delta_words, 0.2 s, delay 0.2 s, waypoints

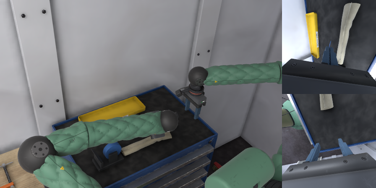R 286 1029 1163, 0 100 0, -52 0 85, 60. L 70 1029 1048, -33 75 57, 23 65 -72, 1. Base. Camera 1148, 3 62 78, 100 -4 0

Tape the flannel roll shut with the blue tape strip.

R right 0 cw 1 close 1 L right 10 down 8 away 4 tipaway 8 ccw 7 tipright 3 close 1 B500500500
